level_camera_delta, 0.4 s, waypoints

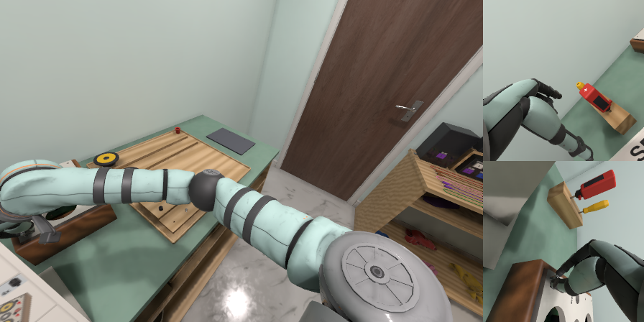R -420 429 194, -21 93 30, -89 -5 -46, 1, tips 12 30 105, 13 49 105, 5 37 60. L -579 211 -124, -11 99 8, 80 14 -58, 61, tips 13 11 103, 13 -89 104, 5 -37 63. Base. Head -43 29. Camera 528, 10 62 78, 99 -16 0

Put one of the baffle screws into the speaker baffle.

R500500500500500500506t500496500i499505500m500500500 L500500500500500500501t500500500i501500500m501501500 B500500500 E501500
